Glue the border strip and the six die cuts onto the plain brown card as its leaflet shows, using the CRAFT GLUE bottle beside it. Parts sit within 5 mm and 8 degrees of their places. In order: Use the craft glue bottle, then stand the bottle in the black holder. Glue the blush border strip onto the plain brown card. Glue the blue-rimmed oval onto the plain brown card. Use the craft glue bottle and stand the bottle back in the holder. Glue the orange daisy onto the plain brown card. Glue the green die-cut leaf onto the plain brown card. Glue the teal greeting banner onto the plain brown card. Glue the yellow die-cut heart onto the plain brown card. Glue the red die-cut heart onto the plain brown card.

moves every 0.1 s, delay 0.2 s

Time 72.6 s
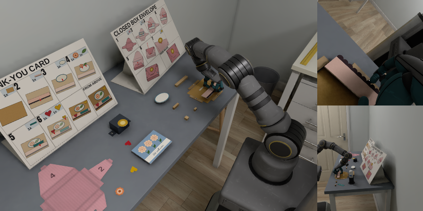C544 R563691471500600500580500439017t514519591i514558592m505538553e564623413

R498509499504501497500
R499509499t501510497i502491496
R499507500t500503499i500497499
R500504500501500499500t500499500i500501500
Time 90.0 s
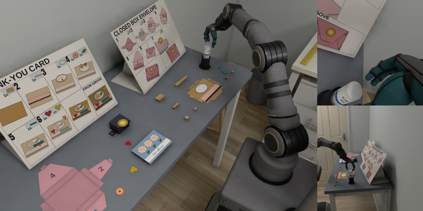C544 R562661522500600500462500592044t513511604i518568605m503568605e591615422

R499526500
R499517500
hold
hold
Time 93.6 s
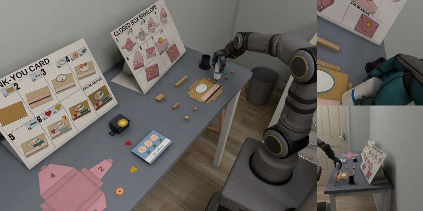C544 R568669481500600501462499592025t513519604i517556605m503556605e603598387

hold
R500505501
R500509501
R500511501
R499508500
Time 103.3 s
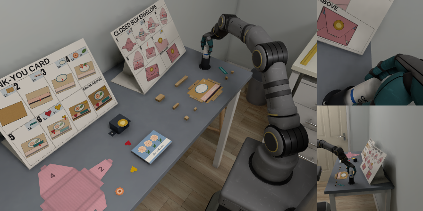C544 R560671523500600500461500592039t513513604i518565605m504565605e592616424

R499467499
R499476499
hold
R500496500
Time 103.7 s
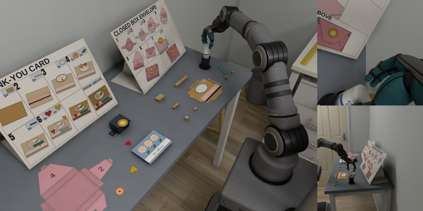C544 R560662523500600500462500592039t513513604i518565605m504565605e592616424

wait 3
Rt500499500i500501500
Rt500494501i499507501m500491496
Rt500486501i497516501m500479483
Rt500480499i496520499m501474467
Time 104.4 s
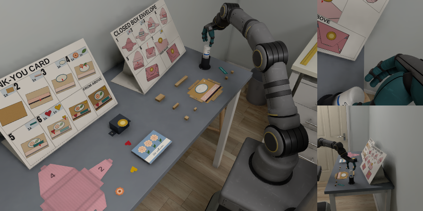C544 R560660523500600500461500592039t513513604i518565605m504565605e592616424

Rt500482498i496516497m501483468
Rt500489498m501493478
Ri499503499m501498489
Rm500499494
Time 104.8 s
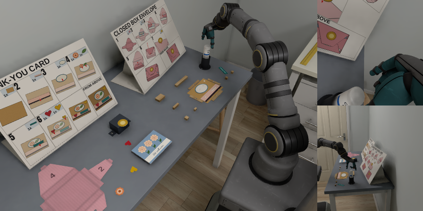C544 R560660523500600500461500592055t513494604i514586605m505538574e592616424

Rm500500497
R496498494500498500500t500505501i500494501
R490496482500493500500t500509499i500488496
R480494465500486500500t500511495i500489494
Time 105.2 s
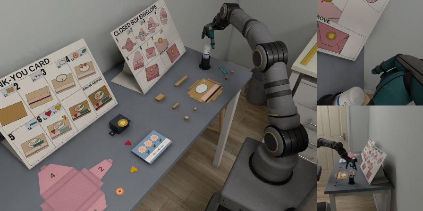C544 R560660523500600500461500592060t513490603i513589604m505536563e592616424

R472491448500479500500t500513488i500489487
R466491436500474500500t500512488i500490490
R462491429500472500500t501512492i501490494
R460494426499470500500t501511496i501491498
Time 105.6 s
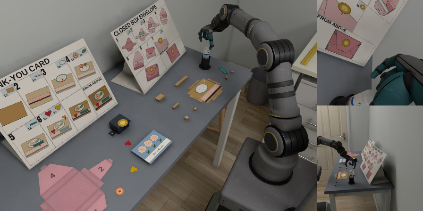C544 R555658513500600500450500586039t513503599i513573598m505537563e593610417

R460498426499470500500t500502499i500499499m500500499
R460501426499470500500t500501499i500498500
R460504426499470500500t500502500i500498500
R459505425499469500500
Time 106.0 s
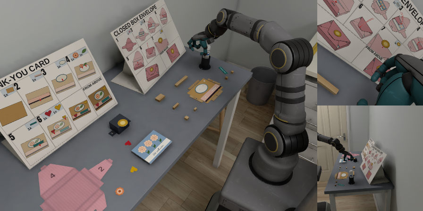C544 R543656489500600501424499565022t514515591i514563591m505537562e597602402

R460507425499469500500t500499500i500499500m500500501
R460508426499469500500t500502499i501496499m500500499
R460509426499470500500t500501500i500499500m500500501
R459511426499470500500t500502500i500498500m501500500
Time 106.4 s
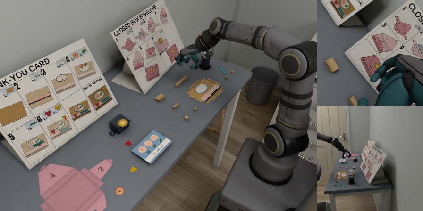C544 R530658463500600501406500535020t514517591i514561591m505537562e598599392

R460512426499470500500i499502500m500500501
R460513427499470500500
R461513428499470500500
R460514427499471500500
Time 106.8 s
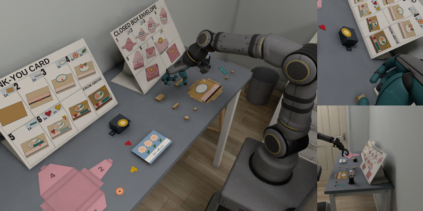C544 R517661438500600500400500501017t514518591i514559591m506537562e598598387

R461515427500471500500
R461517428500471500500
R461518428500470500500
R461519429499471500500e468513524
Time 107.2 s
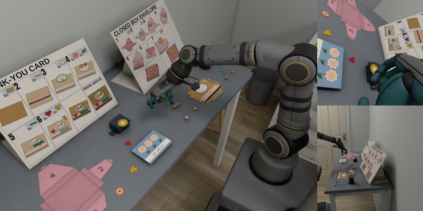C544 R505666413500600500406501467018t514518591i514561591m505537563e594599388

R461520429499471501500
R462523430499472501500
R462526430499472501500
R463529432499473501500
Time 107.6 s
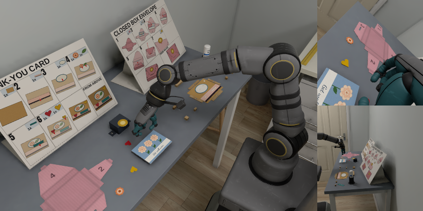C544 R492673388501600501423501437018t514518591i514561591m505537563e584602395

R464531434499473501500
R468529441500476501500
R474525452500481500500
R482517468500487501500
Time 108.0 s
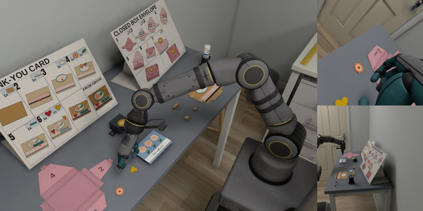C544 R480682364501600500447500415018t514518591i514561591m505537563e566613398

R490510483500493501500
hold
hold
hold
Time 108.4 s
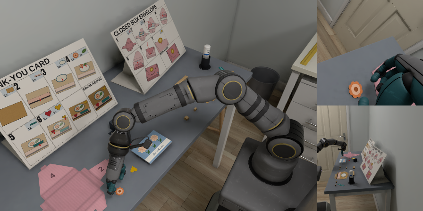C544 R473689351501600500464500407018t514518591i514561591m505537563e554623394

hold
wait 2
R501498502
hold
hold
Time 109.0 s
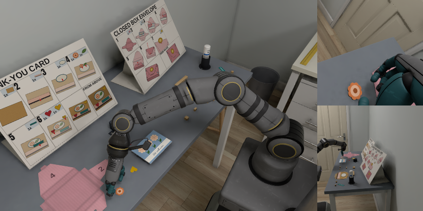C544 R473689350500600500464500407018t514518591i514561591m505537563e554624393

hold
R503509497
R505517495
R505519495
R503514497
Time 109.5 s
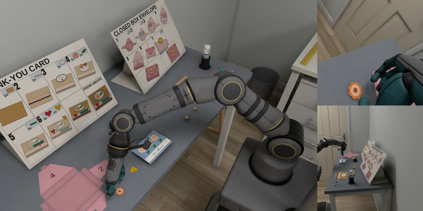C544 R473689350500600500464500407018t514518591i514561591m505537563e554623394

R501509500
R501506500
R501504501
hold
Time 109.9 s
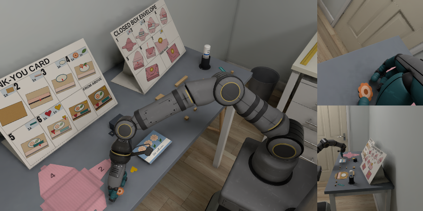C544 R475695349500600500464500407018t514518591i514561591m505537563e553624394

Ri500500501
Rt500503500i500498501
Rt501505500i501496501
Ri501495501
Ri501495500
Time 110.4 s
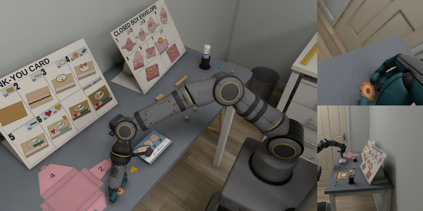C544 R475696349500600500464500407017t514519591i514561591m505537563e553625394

Ri500495500
Rt500499499i500498499m500500499
Rt500503498i501495498m500500498
Rt500507497i501493497m500500497
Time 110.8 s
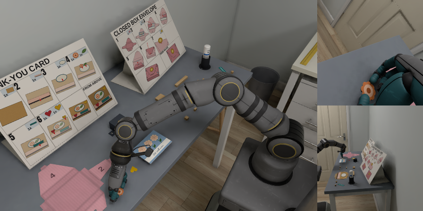C544 R475695349500600500464500407012t514522591i515557592m505537563e553625394

Rm500500497
Rt500509497i501491497m500500497
Rm500500497
hold
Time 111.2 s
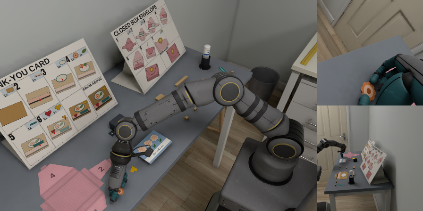C544 R475696349500600500464500407012t514522590i514556591m505537560e553625394

Rm500500497
hold
hold
R500496501m500500498
R501491502
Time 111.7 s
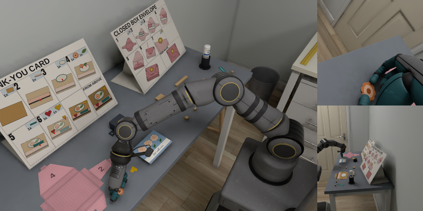C544 R475696349500600500464500407012t514522590i514556591m505537555e553625394

R505482509500502500500
R512475519500503500500m500501499
R523473537500506500500
R533476552500508500500
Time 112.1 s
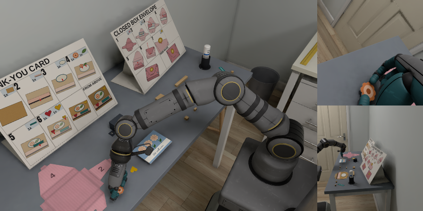C544 R475693349500600500464500407012t514522591i514556592m505537554e554623394

R540480563500510500500
R544484568500510499500
R545488569500510499500
R545492570500510499500
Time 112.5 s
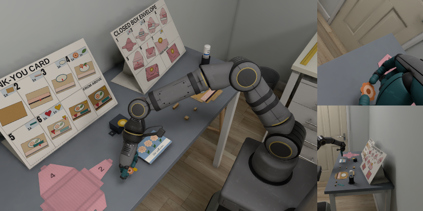C544 R484685364499600500456500410013t514522591i514556592m505538553e567613400

R545495570500511499500
R545496570500511499500
R545497570500511499500
R545498570500510499500
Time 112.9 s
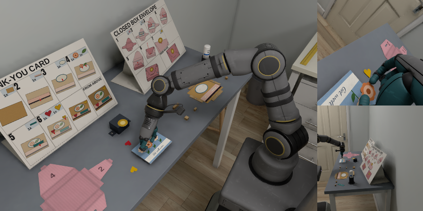C544 R498682388499600500445500416013t514522591i514556592m505538553e582606402

R545500570500510499500
R545501570500511500500
R545502570500511500500
R545503570500511500500
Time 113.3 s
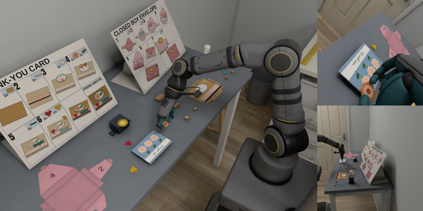C544 R512681412500600500435500424013t514522591i514556592m505538553e591603402

R544505570500510499500
R544507570500511499500
R544509569500511499500
R544512568500511499500
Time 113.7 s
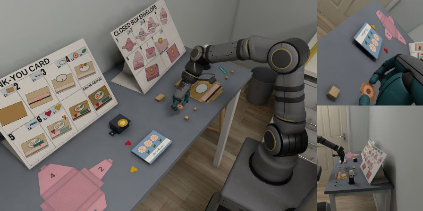C544 R527682436499600500426500433013t514522591i514556592m505538553e596604406

R543515566500510500500
R540517563501510500500
R534516553501508500500
R526513541501506500500
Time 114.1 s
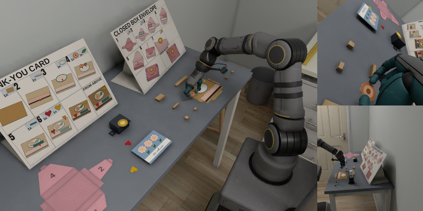C544 R541686459500600499418500442013t514522591i514556592m505538553e599609416

R516508525
hold
R502501503500501499500
hold
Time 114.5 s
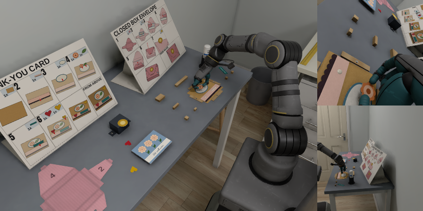C544 R550690475500600500414499449013t514522591i514556592m505538553e601615425

hold
R499500500
R499502500501501500500
R499505500501504500500
R499508500500506500500
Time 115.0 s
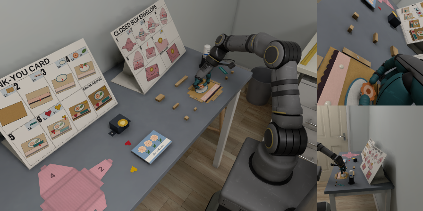C544 R551691476500600500413500450013t514522591i514556592m505538553e601616425

R500510500500507500500
R500509500t501504498i501496498
Rt501500500i500499500
R499502500500501500500t500499500i500501500
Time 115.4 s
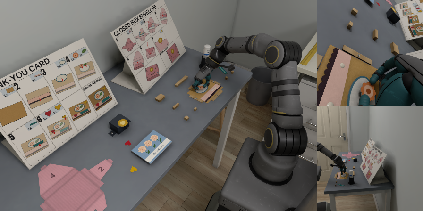C544 R551693476500600500411500455013t514522591i514556592m505538553e601615425

Rt499498500i500502500
Rt499497500i500503500
Rt499497500i499504500m500499503
Rm500499506
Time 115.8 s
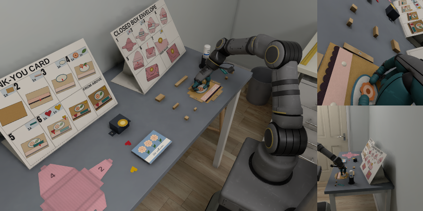C544 R551695476500600500410500457014t514521591i514557592m505538553e602615425

Rm500499506
Rm500500505
Rm500500504
R500498501
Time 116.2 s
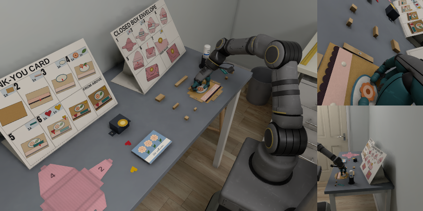C544 R551695475500600500410500457018t513518591i514561592m505536558e602615425

R500496500
R500495500t501505500i501495500
R500495500
R500496500i501495500
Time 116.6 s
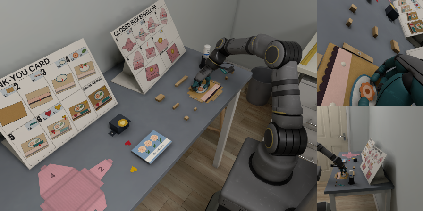C544 R551694476500600500410500457018t513518591i514561592m505536562e602615425

Ri500496500
R500500500t500501500
R500502500t500502500
R500504500t500499499
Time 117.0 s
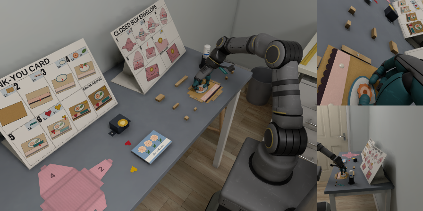C544 R551693476500600500410500457011t514523591i515555592m505536562e602615424

R500505500t500502498i501496498m500500499
R499505500t500500499i500499500m500500501
Rt500503500i500497499m500500499
Rt500501501i499502501m500500501
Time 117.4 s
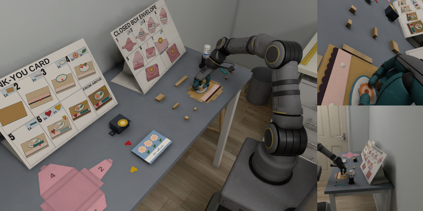C544 R551694476500600500410500457009t514524590i515553591m505536562e602615424

hold
hold
hold
R500499501
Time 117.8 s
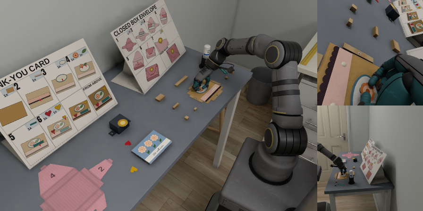C544 R551694475500600500410500457006t514526590i515553591m505536562e602615425

R500495501i499502501e500495500
R500488500e500488500
R500480500e500480500
R500473500i500499500e500475499
R500469500e500472498
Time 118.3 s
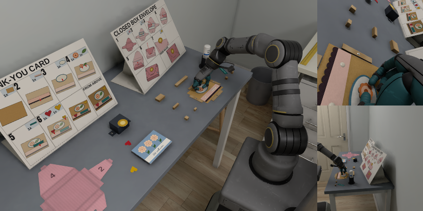C544 R551693476500600500410500457007t514525590i514554592m505536562e602614425

R500468500e500472498
R499472500e500473499
R499474500e500474500
R499474500e500474500
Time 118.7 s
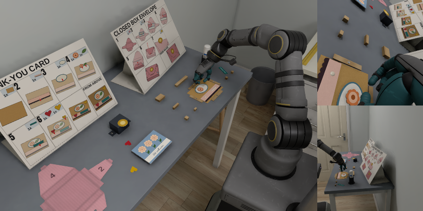C544 R551683476500600500410500457007t514525590i515554592m505536562e602605424

R500473500e500474500
R500474500e500474500
R500475501e500474500
R500475500e500474501
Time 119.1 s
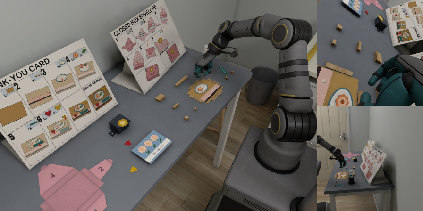C544 R551674475500600500410500457007t514525590i515554592m505536562e602596424

R500473500e500473500
R500473500e500473500
R500472500e500473500
R499474500e500474501
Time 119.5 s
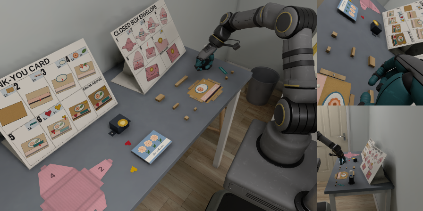C544 R551666476500600500410500457007t514525590i515554592m505536562e602587424

R499475500e500474501
R500479500e500475502
R500484500e500481502
Re500489501
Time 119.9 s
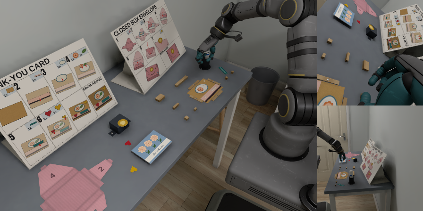C544 R551657476500600500410500457007t514525590i515554592m505536562e602578424

hold
hold
R499499501500501500500t500499500i500501499
R495498503500507500500t499493501i499506499
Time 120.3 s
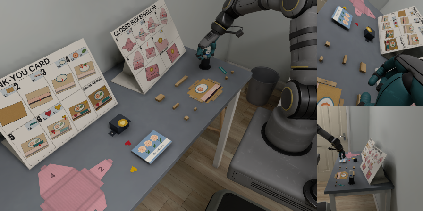C544 R551653476500600500410500457007t514525590i515554592m505536562e602573425

R489498505500515500500t499491501i499508500
R482498508500526500500
R476498511500534501500t500497499
R472499513500540501500t500499499
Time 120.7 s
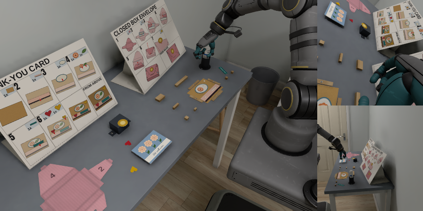C544 R549652477500600500406500466017t514518591i514560592m505536562e601573424

R470500514501543500500
R470501514501543500500
R471502513501541500500
R475502511501535501500
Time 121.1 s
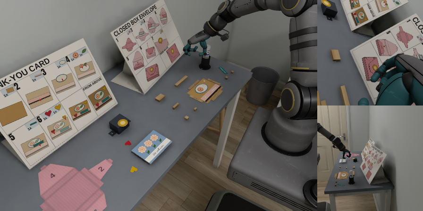C544 R539652480500600500401501511020t513517590i514562592m505536563e598570420

R481503509501527501500
R488502505501517501500
hold
hold
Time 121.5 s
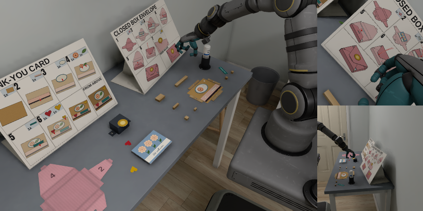C544 R531654484500600500412500548020t513517590i514562592m505536563e592568416

hold
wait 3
R500501500
hold
hold
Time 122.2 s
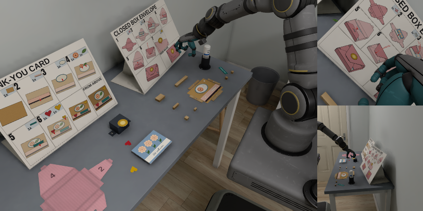C544 R531654484499600501414499552020t513517590i514562592m505536563e591568415

hold
hold
B502505499
B506515496
B510526494
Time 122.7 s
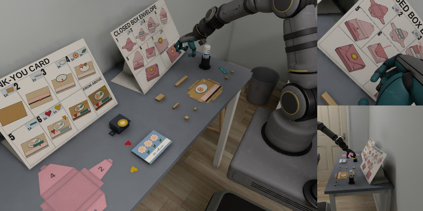C544 R531654484499600501414499552020t513517590i514562592m505536563e591568415

B514536492
B518544489
B522551487
B524557486
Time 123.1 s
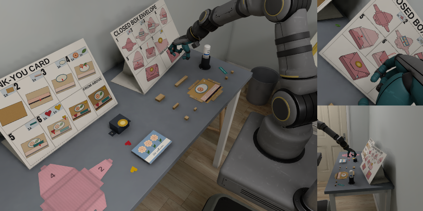C544 R523654478499600500415499553020t513517590i514562592m505536563e583568409

B525561486
B526563485
B526563485
B525561485
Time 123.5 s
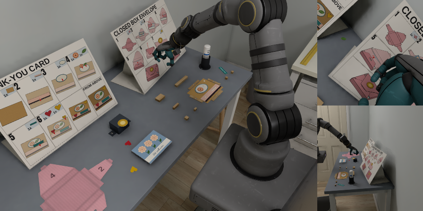C544 R506654466499600501418499557020t513517590i514562592m505536563e564568396

B523556486
B521550488
B518543490
B514535492
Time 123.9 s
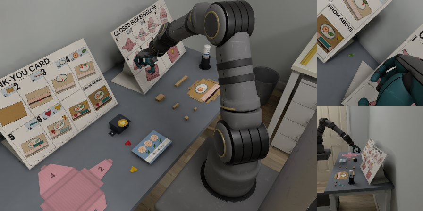C544 R488654454500600501420499560020t513517590i514562592m505536563e543568381

B510525494
B505514496
B505505499
B515500500
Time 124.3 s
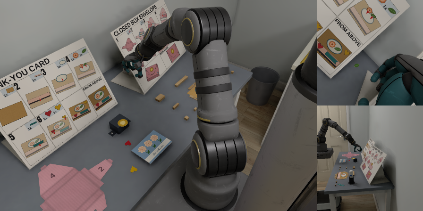C544 R478654448500600501422499562020t513517590i514562592m505536563e530568373

B530499500
B540500500
B540500500
B528500500
